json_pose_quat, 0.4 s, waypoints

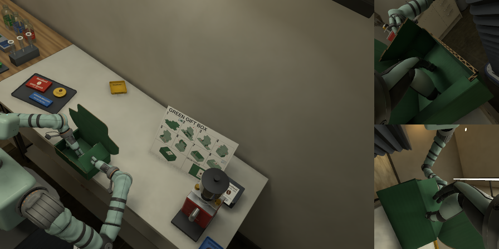R 391 -118 960, 33 67 -67, -29 75 60, 35, tips 12 15 105, 18 63 105, 3 63 105. L 387 46 873, 1 -3 -100, -1 100 -3, 81, tips 13 11 102, 18 -89 104, 4 -90 105. Base. Camera -137 -732 2316, 59 24 -77, 57 -80 19
{"right": {"position": [0.391, -0.118, 0.960], "rotation": [0.214, -0.079, 0.910, 0.347], "gripper": 0.035, "thumb": [0.012, 0.015, 0.105], "index": [0.018, 0.063, 0.105], "middle": [0.003, 0.063, 0.105]}, "left": {"position": [0.387, 0.046, 0.873], "rotation": [0.003, -0.006, 1.000, -0.016], "gripper": 0.081, "thumb": [0.013, 0.011, 0.102], "index": [0.018, -0.089, 0.104], "middle": [0.004, -0.090, 0.105]}, "base": [0.000, 0.000, 0.000]}

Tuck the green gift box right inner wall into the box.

{"right": {"position": [0.395, -0.110, 0.935], "rotation": [0.215, -0.069, 0.924, 0.310], "gripper": 0.036, "index": [0.017, 0.065, 0.105], "middle": [0.003, 0.063, 0.106]}, "left": {"position": [0.388, 0.046, 0.862], "rotation": [-0.002, -0.009, 1.000, -0.008], "gripper": 0.073, "thumb": [0.016, 0.004, 0.104], "middle": [0.000, -0.093, 0.106]}}
